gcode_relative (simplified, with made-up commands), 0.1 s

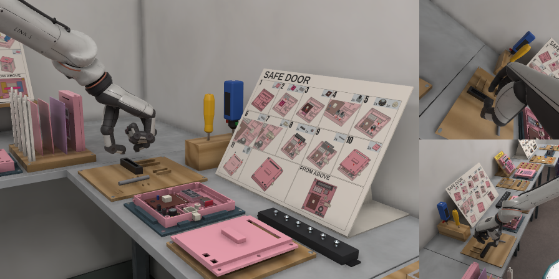R 584 -336 45, 0 1 -100, 53 -85 0, 8, tips 25 45 154, 25 88 156, 9 62 106, -14 57 94, -30 56 84. Base. Camera -509 -517 362, 97 -2 -25, -2 -100 1

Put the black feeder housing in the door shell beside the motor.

G91 G1 X1.8 Y0.3 Z-2.9 A0.0 B0.0 C0.0 S7.8
